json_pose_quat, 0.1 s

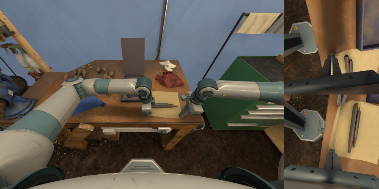R 434 -254 63, 0 14 -99, 100 -1 0, 2. L 443 -44 63, 0 -14 -99, 100 -1 0, 7. Base. Head 0 50. Camera 131 -1 639, 64 0 -77, 0 -100 0
{"right": {"position": [0.434, -0.254, 0.063], "rotation": [0.051, -0.708, -0.703, -0.048], "gripper": 0.002}, "left": {"position": [0.443, -0.044, 0.063], "rotation": [0.049, 0.707, 0.703, -0.050], "gripper": 0.007}, "base": [0.000, 0.000, 0.000], "head": [0.001, 0.873]}

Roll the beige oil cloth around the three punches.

{"right": {"position": [0.435, -0.256, 0.061], "rotation": [0.051, -0.709, -0.702, -0.048], "gripper": 0.000}, "left": {"position": [0.444, -0.044, 0.061], "rotation": [0.048, 0.707, 0.704, -0.048], "gripper": 0.005}, "head": [0.004, 0.873]}
